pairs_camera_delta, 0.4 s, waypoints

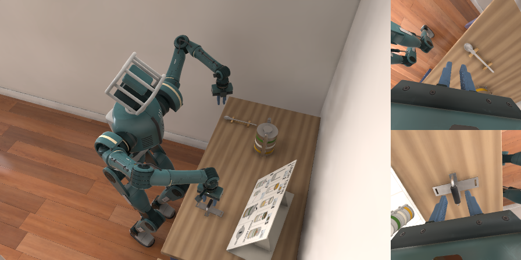R 68 337 1656, 1 67 75, -90 -32 30, 42. L 146 -158 1980, 1 67 74, 99 -12 9, 20. Base. Camera 1527, -1 -67 -74

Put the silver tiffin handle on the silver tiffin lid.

R: position x=+2 y=+17 z=+22 rotation rx=+0.0 ry=+0.1 rz=+0.0 | L: position x=+1 y=+1 z=+0 rotation rx=-0.2 ry=-0.1 rz=+0.1 | base forward=+0 left=+0 turn_left=+0.0
